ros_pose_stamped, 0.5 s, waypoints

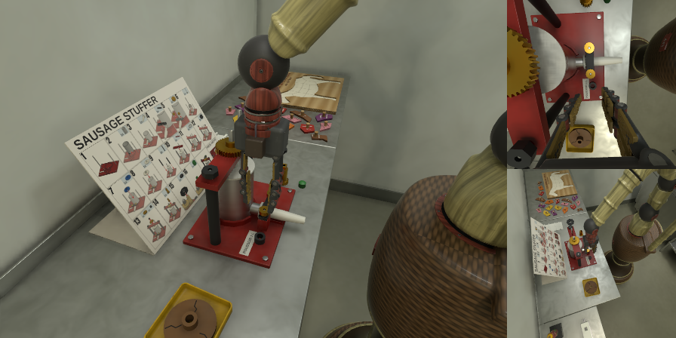R 437 209 147, -1 -1 -100, -96 -27 1, 44. Camera 185 618 560, 45 -68 -58, -83 -56 2
pose: {position: {x: 0.4367, y: 0.2091, z: 0.1468}, orientation: {x: 0.797, y: -0.604, z: -0.001, w: 0.005}}
gripper: {position: 0.0439}

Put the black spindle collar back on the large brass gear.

pose: {position: {x: 0.4322, y: 0.2114, z: 0.0344}, orientation: {x: 0.800, y: -0.601, z: -0.004, w: 0.001}}
